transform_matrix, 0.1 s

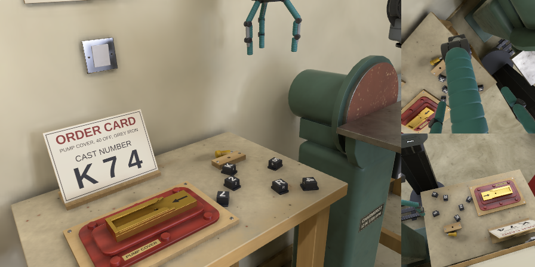R 590 44 1165, 0 0 -100, 0 -100 0, 128. Base. Camera -82 752 1318, 77 -52 -38, -58 -81 -6
matrix: 1.000 0.000 0.000 0.590 0.000 -1.000 0.004 0.044 0.000 -0.004 -1.000 1.165; gripper: 0.128
base: 0.000 0.000 0.000

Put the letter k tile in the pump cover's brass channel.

matrix: 1.000 0.000 0.000 0.590 0.000 -1.000 0.000 0.048 0.000 0.000 -1.000 1.165
base: 0.000 0.033 0.000
